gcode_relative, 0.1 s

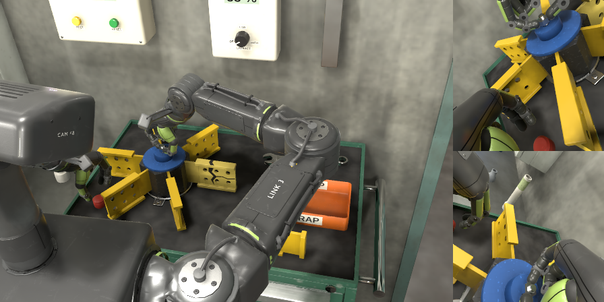R 529 4 1066, 0 0 -100, 58 82 0, 5, tips 18 32 106, 18 61 108, 7 44 65, -10 42 58, -21 41 53. L 433 148 1016, 1 0 -100, -97 24 -1, 42, tips 15 -18 124, 24 -76 125, 6 -75 125, -10 -40 66, -22 -39 59. Base. Camera -324 -349 1762, 77 18 -62, 18 -98 -6

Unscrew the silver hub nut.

T1 G91 G1 X0.5 Y0.1 Z-0.9 A-0.2 B0.2 C9.4 S3.7
T1 M100 (middle) 0.0 -0.1 2.3
T1 M100 (little) -0.1 0.0 1.3
T2 G91 G1 X0.0 Y0.0 Z0.0 A0.0 B0.0 C0.0 S42.2
